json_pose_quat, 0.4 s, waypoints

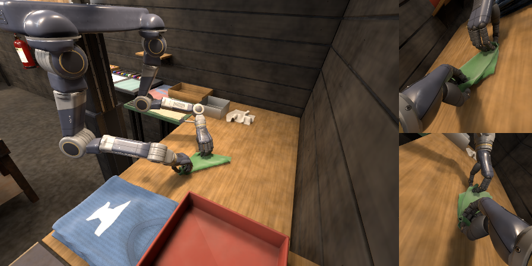R 354 6 818, 2 9 -100, 26 96 9, 13, tips 16 39 120, 21 65 124, 4 69 124, -13 68 122, -27 69 110. L 385 175 819, 11 -11 -99, -70 69 -16, 11, tips 17 -41 120, 21 -67 124, 4 -67 124, -12 -67 122, -28 -69 110. Base. Camera 701 -535 1469, -36 75 -55, 89 46 5
{"right": {"position": [0.354, 0.006, 0.818], "rotation": [0.004, 0.130, 0.991, 0.044], "gripper": 0.013, "thumb": [0.016, 0.039, 0.120], "index": [0.021, 0.065, 0.124], "middle": [0.004, 0.069, 0.124], "ring": [-0.013, 0.068, 0.122], "little": [-0.027, 0.069, 0.110]}, "left": {"position": [0.385, 0.175, 0.819], "rotation": [0.028, -0.385, 0.919, -0.074], "gripper": 0.011, "thumb": [0.017, -0.041, 0.120], "index": [0.021, -0.067, 0.124], "middle": [0.004, -0.067, 0.124], "ring": [-0.012, -0.067, 0.122], "little": [-0.028, -0.069, 0.110]}, "base": [0.000, 0.000, 0.000]}

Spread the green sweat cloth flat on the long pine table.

{"right": {"position": [0.355, 0.008, 0.816], "rotation": [0.007, 0.129, 0.990, 0.049], "gripper": 0.000, "thumb": [0.017, 0.046, 0.118], "index": [0.020, 0.058, 0.123], "middle": [0.004, 0.063, 0.123], "ring": [-0.013, 0.063, 0.122], "little": [-0.027, 0.064, 0.110]}, "left": {"position": [0.384, 0.179, 0.817], "rotation": [0.026, -0.385, 0.920, -0.066], "gripper": 0.000, "thumb": [0.016, -0.046, 0.119], "index": [0.021, -0.057, 0.123], "middle": [0.004, -0.062, 0.123], "ring": [-0.012, -0.061, 0.122], "little": [-0.027, -0.064, 0.110]}}
